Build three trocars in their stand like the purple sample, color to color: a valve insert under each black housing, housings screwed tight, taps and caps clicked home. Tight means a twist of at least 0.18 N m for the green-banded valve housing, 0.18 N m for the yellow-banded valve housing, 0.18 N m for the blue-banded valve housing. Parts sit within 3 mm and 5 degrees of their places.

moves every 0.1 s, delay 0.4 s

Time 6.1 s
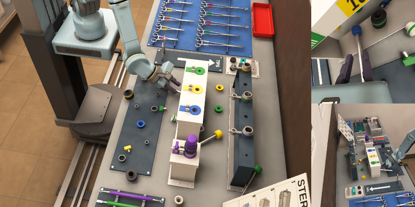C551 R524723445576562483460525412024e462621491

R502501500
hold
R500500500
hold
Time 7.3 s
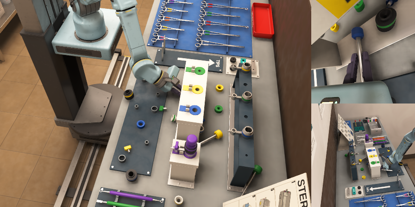C551 R530727445577561485461527412012e466625489

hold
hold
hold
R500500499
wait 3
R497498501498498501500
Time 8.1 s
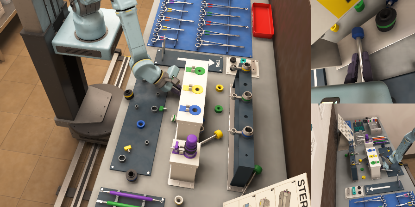C551 R530727445577561485461527412011e466625489

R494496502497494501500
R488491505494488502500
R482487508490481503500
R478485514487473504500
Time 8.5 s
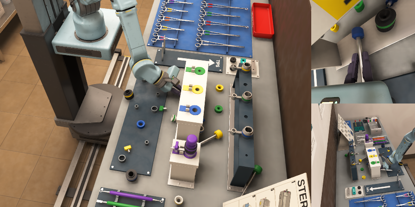C551 R530727445577561485462526412011e466625489

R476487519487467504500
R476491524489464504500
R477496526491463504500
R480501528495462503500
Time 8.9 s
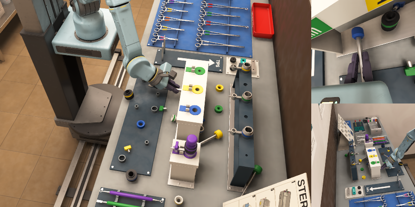C551 R523723448578563495482514403011e461622489

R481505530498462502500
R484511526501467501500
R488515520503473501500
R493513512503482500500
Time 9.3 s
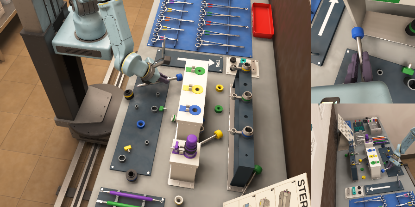C551 R513719458569568525535498407011e454618489

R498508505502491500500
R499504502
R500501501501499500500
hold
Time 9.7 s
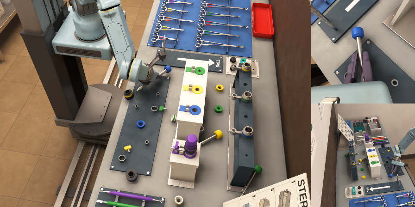C551 R507724468550568553573500432011e454623484

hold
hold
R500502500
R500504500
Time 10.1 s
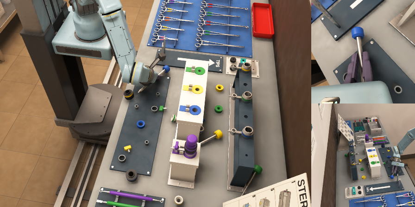C551 R506726469547567557576501436011e455626482

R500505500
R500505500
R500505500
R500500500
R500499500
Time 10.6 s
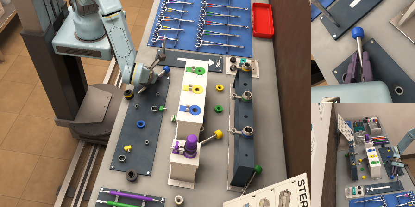C551 R506727469547567557576501436011e455626482

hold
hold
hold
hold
